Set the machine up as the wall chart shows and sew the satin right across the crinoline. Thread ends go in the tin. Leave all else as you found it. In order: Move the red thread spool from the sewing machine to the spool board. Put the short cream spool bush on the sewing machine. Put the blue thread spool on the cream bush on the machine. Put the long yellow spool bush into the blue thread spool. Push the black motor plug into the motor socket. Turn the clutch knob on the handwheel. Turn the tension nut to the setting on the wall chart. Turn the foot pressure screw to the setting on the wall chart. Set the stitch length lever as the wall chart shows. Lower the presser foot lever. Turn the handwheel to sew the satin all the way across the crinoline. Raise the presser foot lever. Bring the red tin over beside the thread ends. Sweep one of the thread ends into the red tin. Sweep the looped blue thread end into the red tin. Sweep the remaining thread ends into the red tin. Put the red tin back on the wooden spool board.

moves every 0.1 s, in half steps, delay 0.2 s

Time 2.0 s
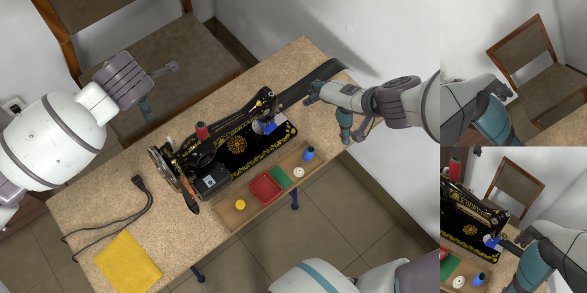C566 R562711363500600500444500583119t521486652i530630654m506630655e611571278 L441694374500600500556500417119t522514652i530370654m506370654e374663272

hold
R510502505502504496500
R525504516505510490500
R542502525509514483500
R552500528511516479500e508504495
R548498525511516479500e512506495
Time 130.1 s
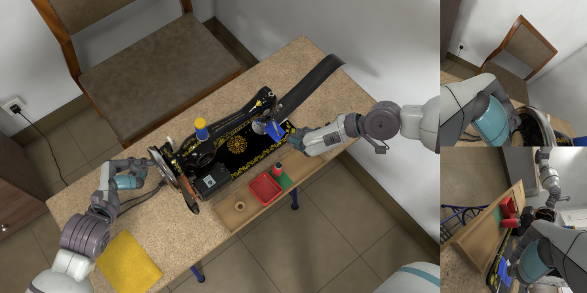C566 R548741368458571557418498443000t521546653i525570655m509555592e686657316 L446725340576538553564470429000t530446600i528453648m508446593e395714181

L571464428i499496502e501494453
L552420459e489472486
L525400494e482464518
L491406540e482468551
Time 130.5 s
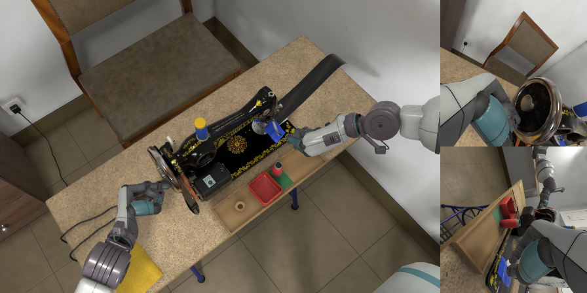C566 R548741368458570557418498443000t521546653i525570655m509555592e686657316 L457729324575538554565471430000t530446600i527449650m508446593e397717168

L467436573e487482572
L455486587e496500572
L459536584i499498500e506520561
L478582554i499496501e515536532
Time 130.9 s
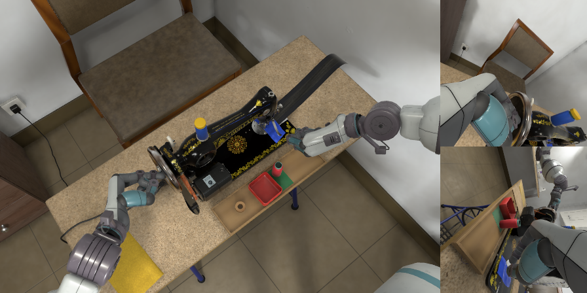C566 R548741368458571557418498443000t521546653i525570655m509555592e686657316 L454712329575538554565471430000t530446600i527449650m508446593e393710175

L505606518i498494503e520546501
L538598472e520544468
L562568437e518536444
L575514425e512518444
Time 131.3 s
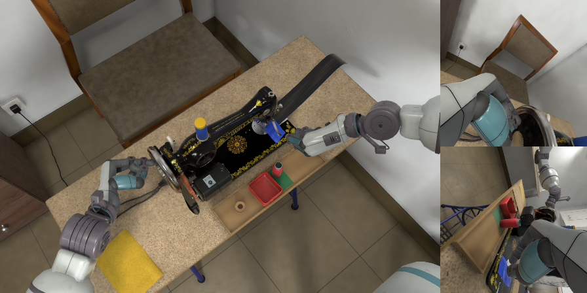C566 R548741368458571557418498443000t521546653i525570655m509555592e686657316 L446725340576538553564470429000t530446600i528453647m508446593e395715181

L570464430i499495502e502496454
L552420459e491476487
L525398494e483466521
L492406539e482468551
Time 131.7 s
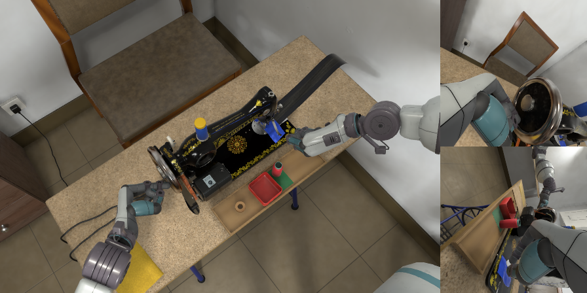C566 R548741368458570557418498443000t521546653i525570655m509555592e686657316 L457729324575538554565471430000t530446600i527447651m508446593e397717168

L467436573e485480571
L455486587i500501500e496500572
L457536583i500501500e506520561
L478580554i500499501e515536532
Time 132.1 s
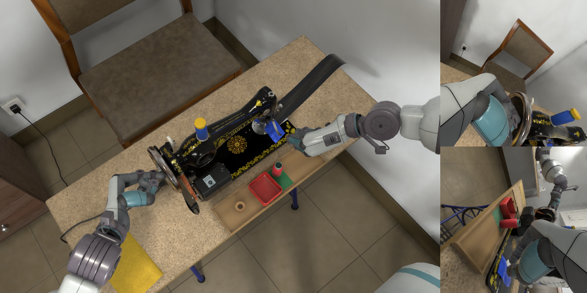C566 R548741368458571557418498443000t521546653i525570655m509555592e686657316 L454712329575538554565471430000t530446600i527448650m508446593e393711175

L505606518i499496502e520546501
L537598474i499496502e520544468
L564570438e520536445
L574512423i499496502e511516441
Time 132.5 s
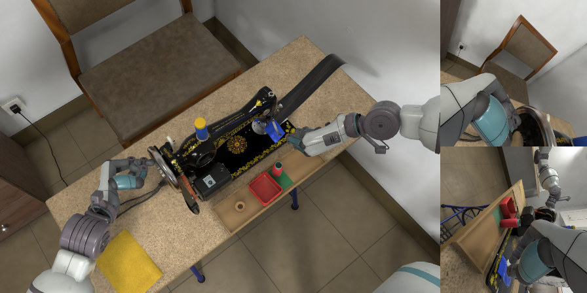C566 R548741368458571557418498443000t521546653i525570655m509555592e686657316 L446725340576537553564471429000t530446600i528453647m508446593e395716181

L571462428e502496454
L550422458e491476487
L525400494e483466521
L491408540i500501500e482470551
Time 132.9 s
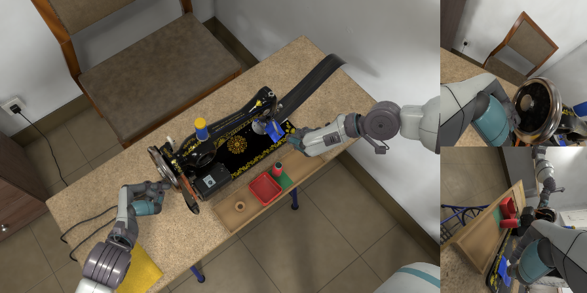C566 R548741368458570557418498443000t521546653i525570655m509555592e686657316 L457729324575538554565471430000t530446600i528450649m508446593e397719168

L467434573e485480571
L455486587i500501500e496500572
L457536583e506520561
L478582554e515536529
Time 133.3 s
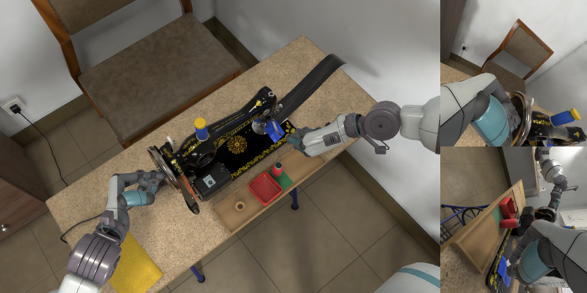C566 R548741368458571557418498443000t521546653i525570655m509555592e686657316 L454712329575538554565471430000t530446600i528451649m508446593e394712175

L505606518i499496502e521546499
L538598472i499496502e521544466
L564568438i499495502e518536444
L576514423i499496502e511516441
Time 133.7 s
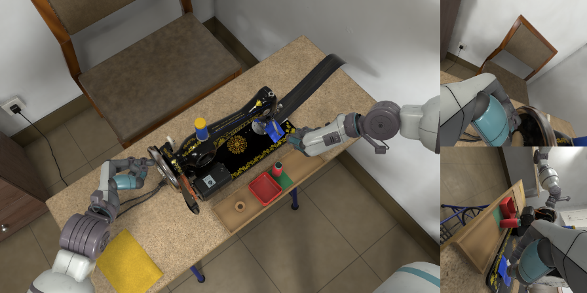C566 R548741368458571557418498443000t521546653i525570655m509555592e686657316 L446725340576537553564470429000t530446600i528453648m508446593e396717181

L571464428e502494454
L549420459i499496502e491476487
L525400494e483468521
L492406539e481470553
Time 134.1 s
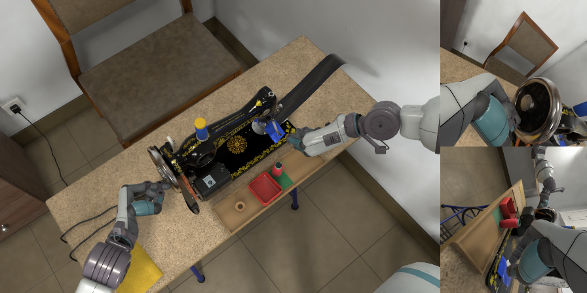C566 R548741368458570557418498443000t521546653i525570655m509555592e686657316 L457729324575537554565471430000t530446600i527449650m508446593e398719168

L467436573i500501500e486482573
L455486587e497500574
L457536583i500499500e506518561
L478582554e516536530
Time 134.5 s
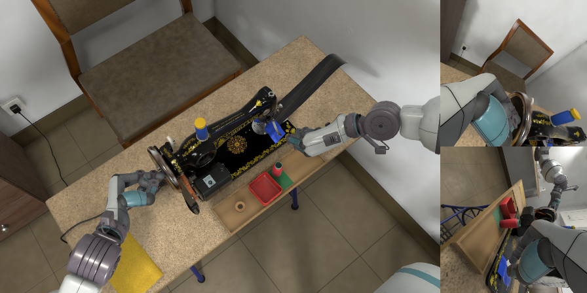C566 R548741368458571557418498443000t521546653i525570655m509555592e686657316 L454712329575538553565471430000t530446600i528450649m508446593e394713175

L505606518i499496502e521546499
L538596472e521544466
L559572444e519536447
L550538458i499495503
